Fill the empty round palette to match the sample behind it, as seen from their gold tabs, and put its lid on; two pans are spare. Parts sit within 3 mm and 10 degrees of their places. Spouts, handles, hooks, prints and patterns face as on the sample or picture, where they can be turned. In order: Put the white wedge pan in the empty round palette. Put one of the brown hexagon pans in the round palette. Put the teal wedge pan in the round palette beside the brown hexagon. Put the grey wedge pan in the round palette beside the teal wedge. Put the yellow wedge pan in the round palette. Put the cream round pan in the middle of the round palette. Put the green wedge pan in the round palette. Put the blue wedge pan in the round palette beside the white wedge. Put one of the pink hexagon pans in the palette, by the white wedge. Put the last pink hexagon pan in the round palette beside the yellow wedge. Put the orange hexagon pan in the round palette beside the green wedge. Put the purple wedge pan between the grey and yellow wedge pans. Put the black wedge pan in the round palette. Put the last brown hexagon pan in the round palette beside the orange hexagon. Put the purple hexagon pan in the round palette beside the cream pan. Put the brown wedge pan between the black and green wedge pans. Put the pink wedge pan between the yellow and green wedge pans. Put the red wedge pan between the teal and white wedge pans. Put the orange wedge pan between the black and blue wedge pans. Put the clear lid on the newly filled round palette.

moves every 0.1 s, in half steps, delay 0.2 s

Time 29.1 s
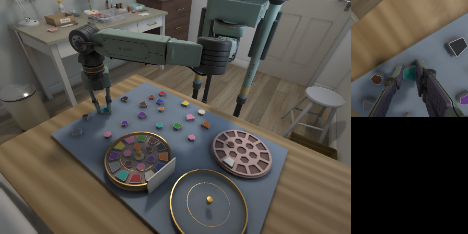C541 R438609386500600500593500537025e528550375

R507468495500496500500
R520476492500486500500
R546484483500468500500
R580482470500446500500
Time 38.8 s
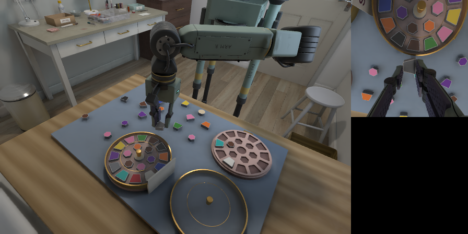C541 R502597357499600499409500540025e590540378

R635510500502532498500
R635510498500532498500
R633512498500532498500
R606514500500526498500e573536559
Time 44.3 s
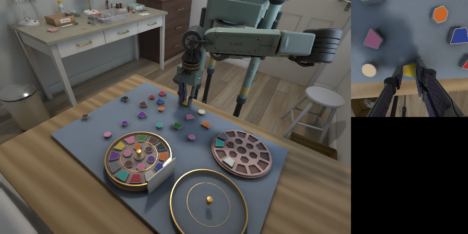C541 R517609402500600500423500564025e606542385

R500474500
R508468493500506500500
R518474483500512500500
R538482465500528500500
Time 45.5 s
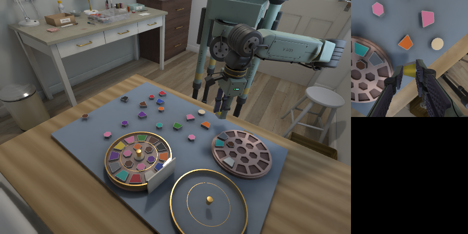C541 R552600371499600501498499600025e633553408

R551516454498536498500
R526514475498520498500
R510506490
hold
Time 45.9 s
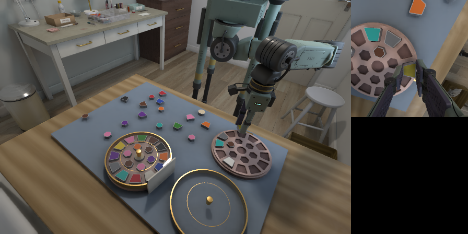C541 R563602360500600501525499597025e636557411

hold
hold
R498510502
R496518501
R498520500
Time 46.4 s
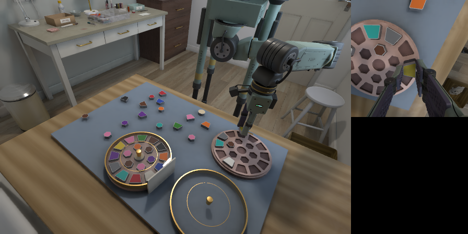C541 R564603360500600500527500596025e636557411

R500518500
R500512500
hold
hold
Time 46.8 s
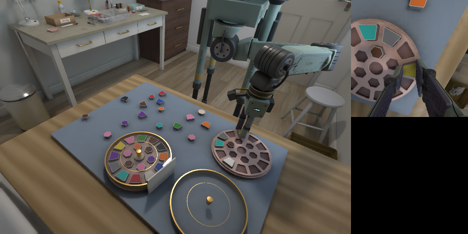C541 R564607360500600500527500596025e637559411

R500500500500500500510
hold
hold
hold
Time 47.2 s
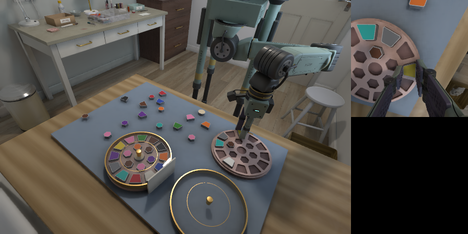C541 R564607360500600500527500596030e637559411

hold
hold
R500492500
R500480500
R493474505500502500500
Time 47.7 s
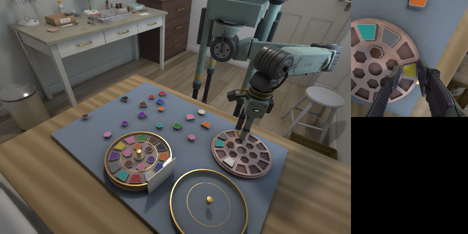C541 R564607360500600500527500596035e637559411

R483482515500504500500
R464490533500508500500
R441492555500512500500
R423494572500514500500
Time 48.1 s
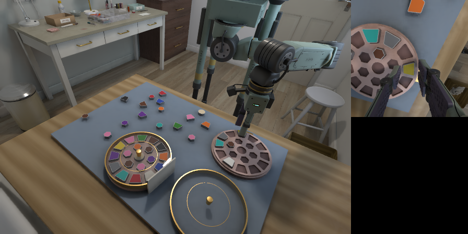C541 R561602362500600500529500596035e636557410

R418502577502516500500
R418510579502516502500
R421516575502514502500
R433516564500512500500
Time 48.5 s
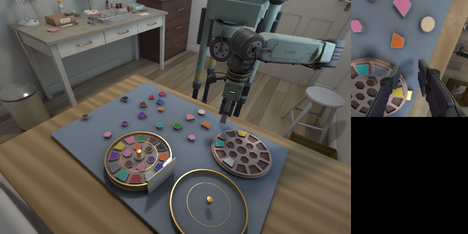C541 R545602377501600500539500592035e630553402

R454512541502510500500
R475506521
R490504508
hold
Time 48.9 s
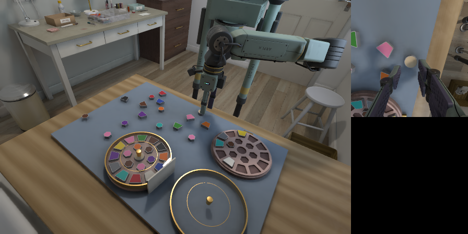C541 R534605388501600500546500589035e623551396

R500500500
hold
R500504500
R500514500
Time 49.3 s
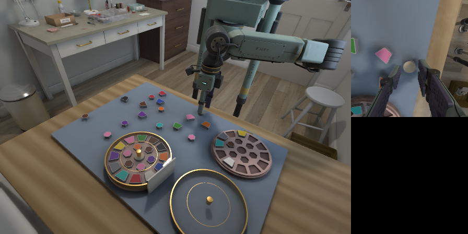C541 R532605390500600500547500588035e622551395

R500518500
R500518500
R500514500
hold
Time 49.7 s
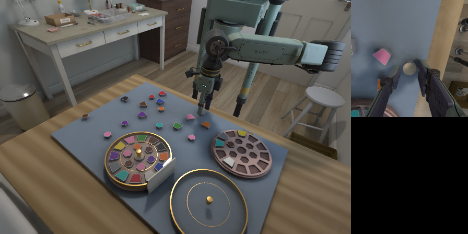C541 R532608390500600501547500588035e623553395

hold
hold
R500500500500500500488
hold
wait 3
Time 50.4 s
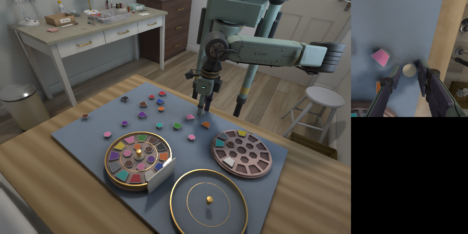C541 R532609390500600500547500588035e623553394

hold
hold
R500500500500500500494
R500490500
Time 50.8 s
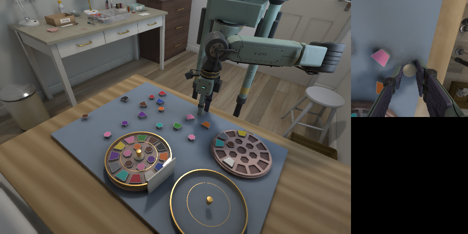C541 R532609390500600500547500588027e623553394

R500474500
R504468493
R510476482
R523480460500502500500
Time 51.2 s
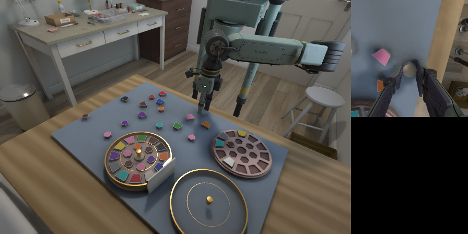C541 R532606389500600500547500588027e623551395

R538478435
R548478416498502500500
R554484407498504500500
R557492404e512490519
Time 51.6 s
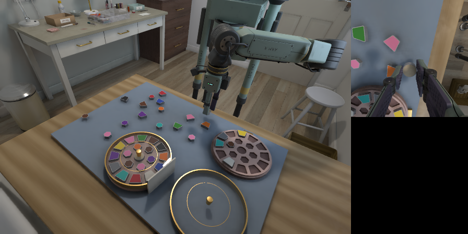C541 R539601379500600501548500588027e627553399

R558498402498502498500e508474518
R555502403498502498500e503486507
R553510407498504500500
R545514422
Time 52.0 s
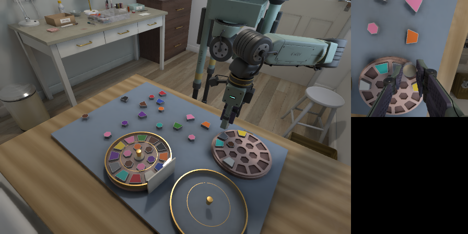C541 R551599358500600501549499587027e628551401

R529516449
R514512472
hold
hold
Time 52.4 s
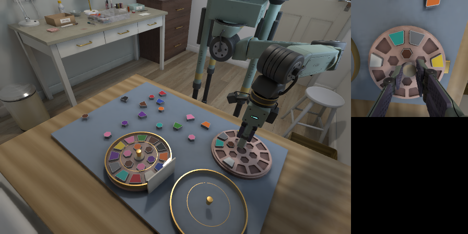C541 R559602343500600501551500586027e628554400

hold
hold
R500510500
R498518500
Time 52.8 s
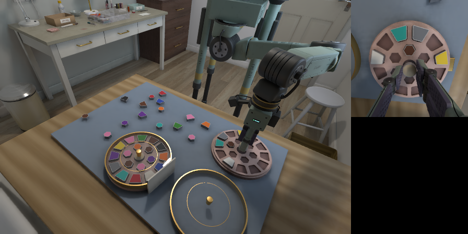C541 R559602343500600500551500586027e628554400

R498520500
R500518500
R500512500
hold
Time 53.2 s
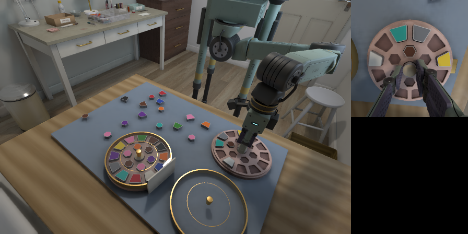C541 R559605342500600500551500586027e628555400

hold
R500502500500500500510
R500502500500500500506
hold
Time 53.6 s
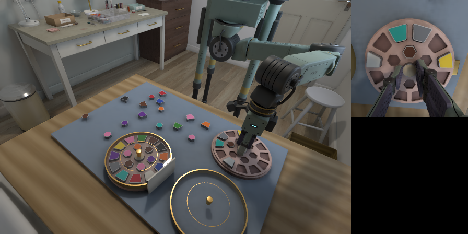C541 R559607343500600500551500586027e628556400

hold
R500492500
R500478500
R493472505
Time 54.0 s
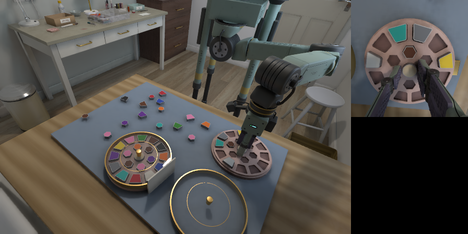C541 R559607343500600500551500586033e628556400

R479482510
R455490521500502500500
R425492535
R406492546500502500500
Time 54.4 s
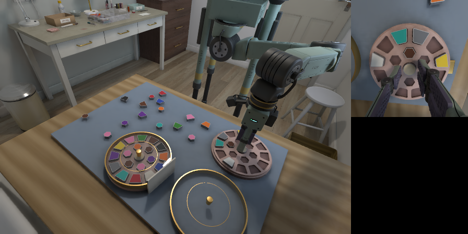C541 R557603344500600500551500586033e627554399

R397496552500502500500
R395500551500502500500
R393506551
R397512550502502500500
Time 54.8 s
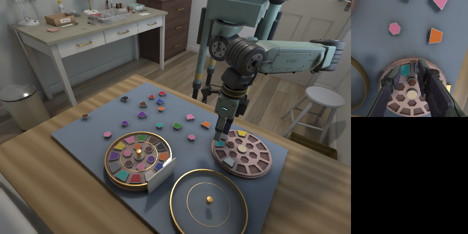C541 R536601354500600500552500585033e616549389

R399516550502502502500
R416516541500502502500
R445512527
R472506515
